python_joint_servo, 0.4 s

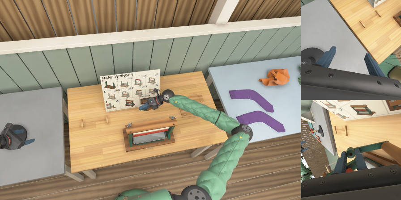R joints 65 57 -78 109 -63 49 24, 715 -152 162, -1 79 -61, 15 -60 -78, 23. L joints 93 97 -96 120 -75 57 -31, 602 541 275, 38 -42 -83, -74 -67 0, 78. Torso joints 686. Base. Camera 139 44 1462, 43 -18 -89, -21 -97 10
right.servo_j([1.131, 1.001, -1.365, 1.894, -1.108, 0.850, 0.413])
right.gripper.move(0.023)
left.servo_j([1.626, 1.695, -1.671, 2.089, -1.315, 0.993, -0.534])
left.gripper.move(0.078)
torso.move(0.686)
base.move(0.000, 0.000, 0.000)

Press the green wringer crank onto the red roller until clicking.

right.servo_j([0.994, 1.117, -1.232, 1.811, -0.823, 0.938, 0.127])
right.gripper.move(0.009)
left.servo_j([1.626, 1.694, -1.672, 2.087, -1.314, 0.993, -0.536])
